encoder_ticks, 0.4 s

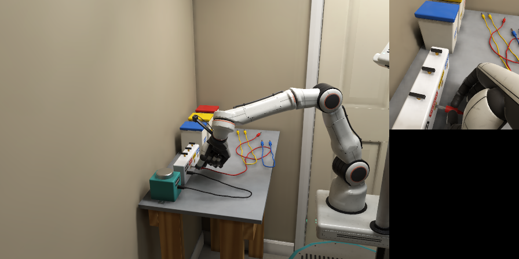R joints -26 18 86 -56 86 119, 681 169 886, 47 22 -85, -12 -94 -31, 0, tips 24 48 155, 26 75 157, 9 63 90, -14 61 80, -31 59 73. Torso joints 283. Base. Camera 283 1539 1624, 27 -89 -36, -96 -27 -4
1751,2248,3023,1413,3031,3403,0,24,48,155,26,75,157,9,63,90,-14,61,80,-31,59,73,283,0,0,2048

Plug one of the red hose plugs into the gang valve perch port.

1759,2258,3009,1419,3020,3385,0,31,82,135,33,45,134,9,64,89,-14,61,80,-31,59,72,283,0,0,2048
